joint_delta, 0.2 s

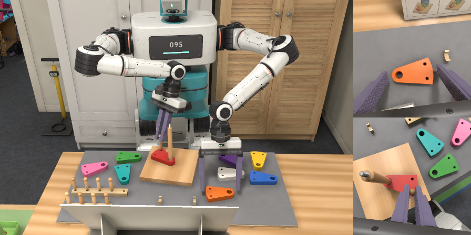R joints 100 13 -105 124 -96 92 -25, 336 -79 910, 23 -25 -94, -71 -71 2, 12. L joints 102 22 -124 93 -101 53 73, 557 109 850, 34 -2 -94, -6 -100 0, 108. Torso joints 361. Base. Camera 1426 -102 1681, -84 7 -53, 9 100 -1

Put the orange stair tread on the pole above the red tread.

R495499494498491496502488 L494498498497494496503500 B500500500
